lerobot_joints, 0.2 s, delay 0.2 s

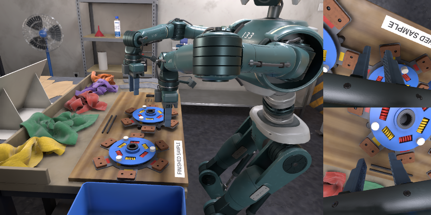R joints 96 14 -98 74 -83 85 -152, 524 -36 139, 1 0 -100, -52 85 0, 40. L joints 102 43 -109 121 91 -76 86, 377 149 96, 1 0 -100, -17 98 0, 24. Torso joints 379. Base. Camera 366 847 455, 4 -91 -40, -100 -5 2
{"right_j1.pos": 96.4, "right_j2.pos": 14.0, "right_j3.pos": -97.7, "right_j4.pos": 74.4, "right_j5.pos": -82.8, "right_j6.pos": 85.4, "right_j7.pos": -151.8, "right_grip.pos": 37, "left_j1.pos": 101.6, "left_j2.pos": 43.0, "left_j3.pos": -109.3, "left_j4.pos": 120.6, "left_j5.pos": 91.2, "left_j6.pos": -75.8, "left_j7.pos": 86.1, "left_grip.pos": 22, "t1.pos": 379.1, "forward.pos": 0.0, "left.pos": 0.0, "turn_left.pos": 0.0}

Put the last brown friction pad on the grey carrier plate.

{"right_j1.pos": 99.2, "right_j2.pos": 30.0, "right_j3.pos": -99.4, "right_j4.pos": 87.5, "right_j5.pos": -82.0, "right_j6.pos": 85.5, "right_j7.pos": -154.9, "right_grip.pos": 37, "left_j1.pos": 101.7, "left_j2.pos": 43.0, "left_j3.pos": -109.3, "left_j4.pos": 120.6, "left_j5.pos": 91.4, "left_j6.pos": -76.0, "left_j7.pos": 86.1, "left_grip.pos": 22, "t1.pos": 378.1, "forward.pos": -0.1, "left.pos": -0.2, "turn_left.pos": 0.0}
